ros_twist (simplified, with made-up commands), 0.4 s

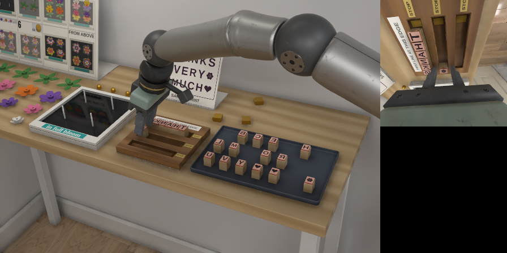R 792 -130 46, 29 -1 -96, 1 100 -1, 35. Base. Camera 205 720 705, 40 -74 -55, -89 -45 -4

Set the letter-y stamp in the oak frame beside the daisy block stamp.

twist: {linear: {x: -0.147, y: 0.016, z: 0.066}, angular: {x: 0.00, y: 0.00, z: 0.00}}
gripper: {position: 0.035}
cmd_vel: {linear: {x: 0.000, y: 0.000}, angular: {z: 0.000}}
